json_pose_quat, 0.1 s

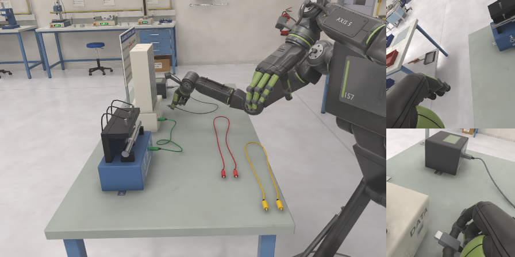R 419 -775 908, 41 -18 -89, -41 -91 0, 4, tips 19 34 106, 19 59 108, 6 46 61, -10 44 55, -22 42 50. L 427 -11 1188, 0 0 -100, -100 0 0, 96, tips 15 12 123, 21 -106 124, 4 -106 125, -13 -107 122, -28 -104 102. Base. Camera 885 579 1446, -36 -84 -41, -91 40 -3
{"right": {"position": [0.419, -0.775, 0.908], "rotation": [0.046, 0.951, -0.207, 0.226], "gripper": 0.004, "thumb": [0.019, 0.034, 0.106], "index": [0.019, 0.059, 0.108], "middle": [0.006, 0.046, 0.061], "ring": [-0.010, 0.044, 0.055], "little": [-0.022, 0.042, 0.050]}, "left": {"position": [0.427, -0.011, 1.188], "rotation": [0.000, 0.707, -0.707, -0.001], "gripper": 0.096, "thumb": [0.015, 0.012, 0.123], "index": [0.021, -0.106, 0.124], "middle": [0.004, -0.106, 0.125], "ring": [-0.013, -0.107, 0.122], "little": [-0.028, -0.104, 0.102]}, "base": [0.000, 0.000, 0.000]}

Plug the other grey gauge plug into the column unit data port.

{"right": {"position": [0.407, -0.769, 0.893], "rotation": [0.040, 0.951, -0.204, 0.227], "gripper": 0.000, "thumb": [0.020, 0.040, 0.104], "index": [0.020, 0.052, 0.104], "middle": [0.006, 0.046, 0.060], "ring": [-0.011, 0.044, 0.054], "little": [-0.022, 0.043, 0.050]}}
